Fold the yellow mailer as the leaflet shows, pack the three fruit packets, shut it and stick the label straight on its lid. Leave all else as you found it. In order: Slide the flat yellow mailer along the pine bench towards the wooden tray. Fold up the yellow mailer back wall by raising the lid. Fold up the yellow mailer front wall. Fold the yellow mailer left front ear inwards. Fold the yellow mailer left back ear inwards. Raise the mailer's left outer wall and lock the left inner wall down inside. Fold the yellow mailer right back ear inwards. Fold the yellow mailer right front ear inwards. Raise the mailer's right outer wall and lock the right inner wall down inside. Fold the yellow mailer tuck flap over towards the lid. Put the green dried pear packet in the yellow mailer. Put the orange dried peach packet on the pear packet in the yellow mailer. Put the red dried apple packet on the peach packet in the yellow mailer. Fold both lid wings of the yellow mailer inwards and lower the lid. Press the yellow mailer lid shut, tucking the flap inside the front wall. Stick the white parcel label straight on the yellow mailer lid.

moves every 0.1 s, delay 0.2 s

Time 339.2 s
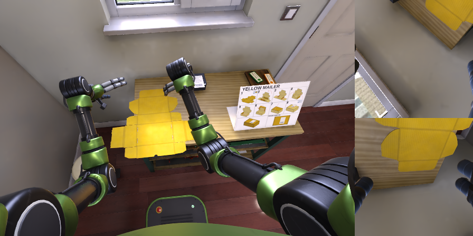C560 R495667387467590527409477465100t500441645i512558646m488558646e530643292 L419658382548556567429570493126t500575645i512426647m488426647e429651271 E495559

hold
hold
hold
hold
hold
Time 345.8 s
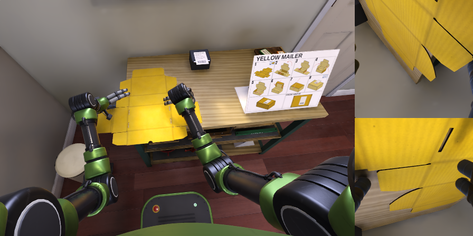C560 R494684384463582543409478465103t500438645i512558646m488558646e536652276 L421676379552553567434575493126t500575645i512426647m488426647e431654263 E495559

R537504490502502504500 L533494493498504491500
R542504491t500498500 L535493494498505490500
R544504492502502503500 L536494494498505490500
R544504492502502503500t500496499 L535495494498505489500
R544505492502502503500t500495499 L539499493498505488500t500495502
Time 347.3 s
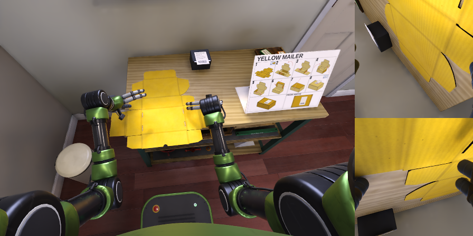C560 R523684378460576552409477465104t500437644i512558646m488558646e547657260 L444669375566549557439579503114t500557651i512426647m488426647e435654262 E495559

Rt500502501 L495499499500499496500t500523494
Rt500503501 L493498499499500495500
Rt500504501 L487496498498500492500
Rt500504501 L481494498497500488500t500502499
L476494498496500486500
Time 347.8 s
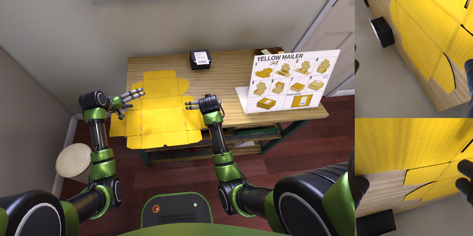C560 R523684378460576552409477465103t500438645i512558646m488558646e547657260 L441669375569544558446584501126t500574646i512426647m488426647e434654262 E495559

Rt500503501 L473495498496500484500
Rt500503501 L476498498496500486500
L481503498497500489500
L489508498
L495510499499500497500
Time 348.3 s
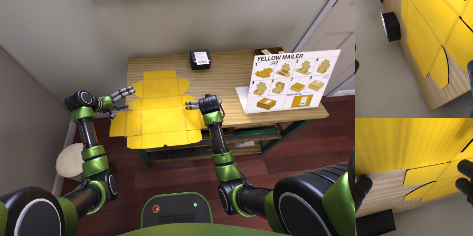C560 R523684378460576552409477465100t500441646i512558646m488558646e547657260 L433667374576534556462592496126t500575646i512426647m488426647e428652266 E495559

L499509499
Rt500501500 L500507499
hold
hold
hold
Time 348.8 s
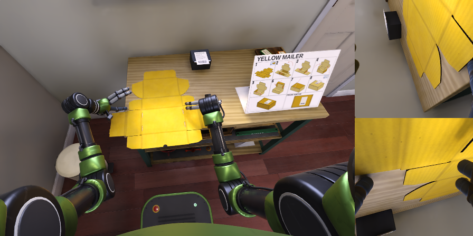C560 R523684378460576552409477465099t500442646i512558646m488558646e547657260 L430671374577531555466594495126t500574646i512426647m488426647e427652266 E495559

L501501500t500502499
hold
Rt500500499 Lt500503499
Lt500504499
hold
L502499499t500505498
Rt500499500 L503499499
L505499498
R502500499 L509499496t500505498
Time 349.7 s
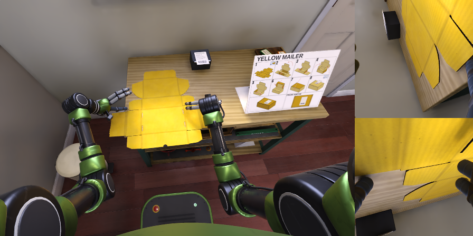C560 R523684378460576552409476465099t500442645i512558646m488558646e547657260 L431671374577532555465594495126t500574646i512426647m488426647e428652266 E495559

R504500498t500499501 L514500495t500504498
R508500496 L519500495
R511500495 L523500495
R513500494 L525500495t500503498
R514500494t500498500 L527500494
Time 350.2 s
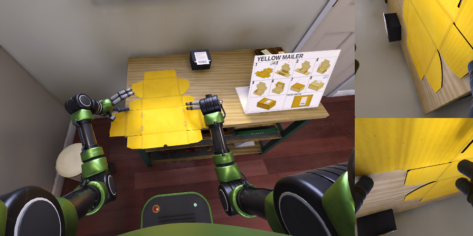C560 R525684377460576552409476465099t500442646i512558646m488558646e548657259 L436670373577532555465593495126t500576645i512426647m488426647e430653264 E495559

R515500494 L527500494
R515500494t500498499 L527501494t500502499
R515500494 L526501495
R515500494 L526501495
R514500494 L525500495t500501500
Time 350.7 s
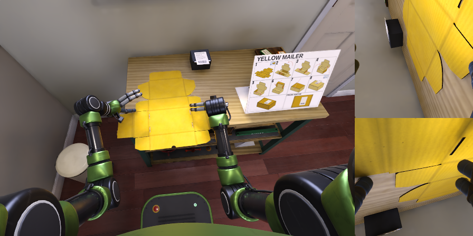C560 R530684375460576552409476465100t500440646i512558646m488558646e549657257 L445670371577532556465593495126t500576645i512426647m488426647e433655260 E495559

R513500495 L523500495
R510500496 L517500497
R506498497 L510499499500502497500
R503493498t500500501 L501496502500504494500
R498488497t500501500 L492494505500507490500
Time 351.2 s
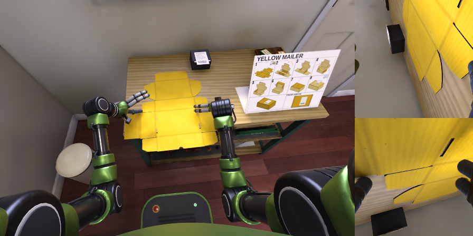C560 R535684373460576552409476465101t500440645i512558646m488558646e549657255 L453670370577532555465594495126t500576645i512426647m488426647e435655258 E495559

R490485491502501500500t500501500 L484491509501509486500
R479486482505501500500 L479491512502510483500t500499500
R465490468508501499500 L477494513504509482500
R454495457510501499500 L476497514504507481500
R447498449512502499500 L476500514505506482500
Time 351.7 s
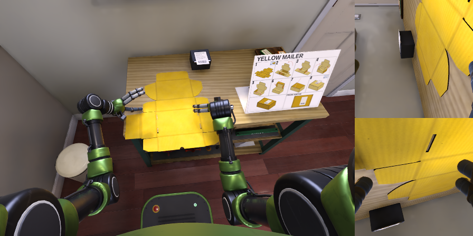C560 R530679368461574555409478465100t500441645i512558646m488558646e550658249 L448668373587516546483599499126t500576645i512426647m488426647e430652266 E495559

R445500446512502499500 L476501515505505482500
R444501445513502499500 L477501515505505482500
R445501446512501499500 L478501516504505482500
R448502447512501499500 L481502516504505483500
R455503450510501499500 L486502517504504486500
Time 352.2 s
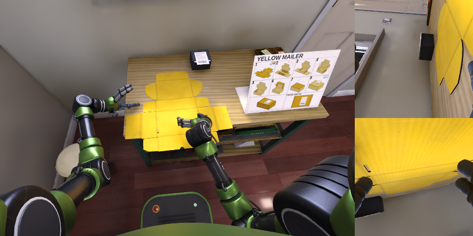C560 R508679348465565568407486465100t500441645i512558646m488558646e559657234 L439668380592489539509599506126t500575645i512426647m488426647e421646279 E495559

R467507456508500500500 L496503518503503489500
R479509463505500500500 L505503519
R490509474 L511503516
R497507482 L512503512500500499500
R500505490 L508502507
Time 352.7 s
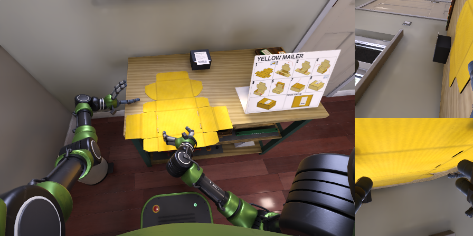C560 R495681332466558575407491465100t500441645i512558646m488558646e568655234 L437669387591474534524597509126t500575645i512426647m488426647e415635292 E495559

hold
hold
hold
hold
R500502499
R499505499 L501499499
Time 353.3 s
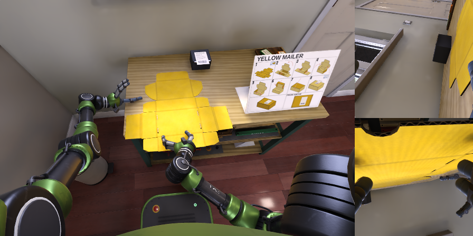C560 R495683329466558574407491465100t500441645i512558646m488558646e569655234 L439669389590474534525597509126t500575645i512426647m488426647e415633295 E495559

R498509499 L501500500
R498512499
R499513499 L502500501
R500513499 L504500501500499500500
R500510499500499499500 L510500503
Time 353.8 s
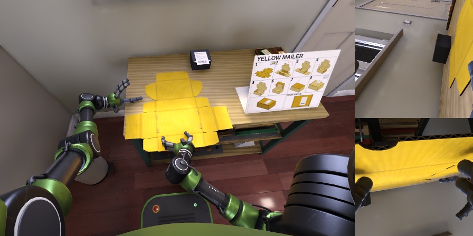C560 R494686329466557575407491465100t500441645i512558646m488558646e569655234 L439670389590474534525597509126t500575645i512426647m488426647e415633295 E495559

L518500504
L529499507
L538499508
L545500509
R501499500 L546499509
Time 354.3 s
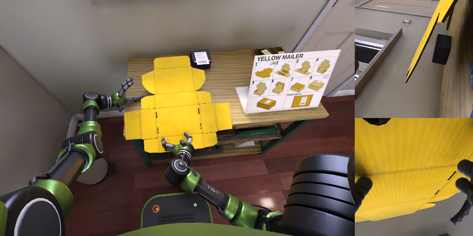C560 R494688329466558575407493464100t500440645i512558646m488558646e569655234 L447670392590474535525597509126t500575645i512426647m488426647e419634295 E495559

R501496501 L541499508500498501500
R500492502 L534499506500497501500
R500489506t500501501 L522499503500496500500
R499488511500500501500 L513499500501494500500
R498488520t500500501 L506499498501493500500t500499501
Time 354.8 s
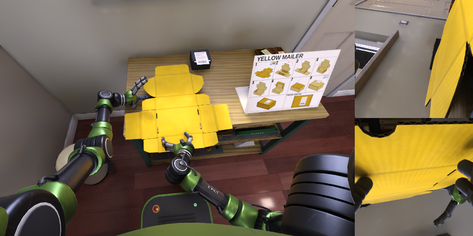C560 R494686330466558574407492464100t500441646i512558646m488558646e568655234 L462670395589474537524597510126t500576645i512426647m488426647e427638293 E495559

R497489527t500499500 L503498497500492500500
R496492533 L502498497500493500500
R496495536t500500499 L501498497500493500500
R497501532 L501498497500493500500
R498506525 L501499497500493500500
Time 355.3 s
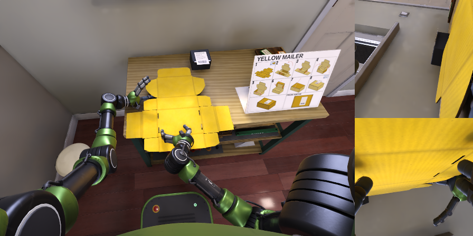C560 R492683342466558574407491464100t500441646i512558646m488558646e561657237 L463670394585475546522597512126t500575646i512426647m488426647e429643286 E495559

R499511516 L502498497500493500500
R500514508
R500514504 L501499498500496499500t500499500
R500513502
R500511501
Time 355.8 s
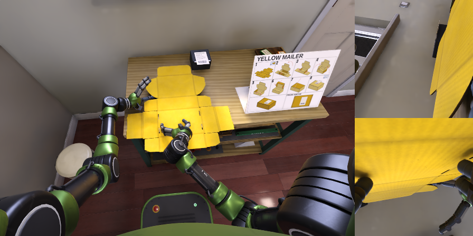C560 R492686348467557575407493464100t500441645i512558646m488558646e557657241 L464670394581474552521597514126t500576645i512426647m488426647e431647280 E495559

Rt500500501 L501499499500500500500
Lt500497501
Lt500497502
Ri500500501 Lt500497502
Lt500496502
hold
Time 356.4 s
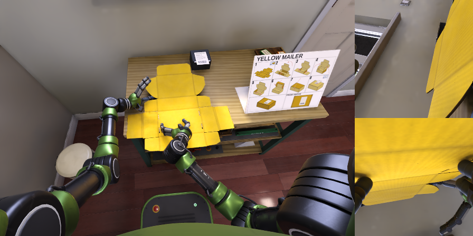C560 R492686349467556576407493464100t500441645i512558646m488558646e556658241 L463670394581474553521597515126t500577645i512426647m488426647e431647280 E495559

R501509500
R501506500
R501503500 Lt500497501
R503498499
R505496499
